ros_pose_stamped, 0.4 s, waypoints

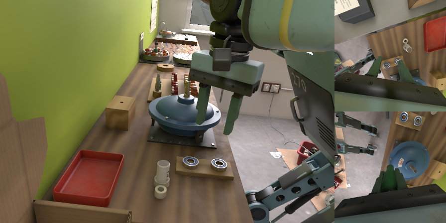R 335 -31 240, 0 1 -100, 88 47 0, 27. L 401 268 183, 1 0 -100, 87 -50 2, 45. Base. Camera 484 689 387, 1 -91 -42, -99 -5 9
right_pose: {position: {x: 0.3351, y: -0.0313, z: 0.2399}, orientation: {x: -0.516, y: -0.857, z: -0.002, w: 0.002}}
right_gripper: {position: 0.0268}
left_pose: {position: {x: 0.4006, y: 0.2678, z: 0.1833}, orientation: {x: 0.866, y: 0.499, z: 0.005, w: 0.006}}
left_gripper: {position: 0.0447}
base: {forward: 0.0000, left: 0.0000, turn_left: 0.000}

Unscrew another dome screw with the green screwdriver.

right_pose: {position: {x: 0.3371, y: -0.0312, z: 0.2399}, orientation: {x: -0.832, y: -0.554, z: 0.000, w: 0.004}}
right_gripper: {position: 0.0000}
left_pose: {position: {x: 0.4003, y: 0.2678, z: 0.1835}, orientation: {x: 0.867, y: 0.498, z: 0.005, w: 0.005}}
base: {forward: -0.0008, left: -0.0004, turn_left: 0.000}
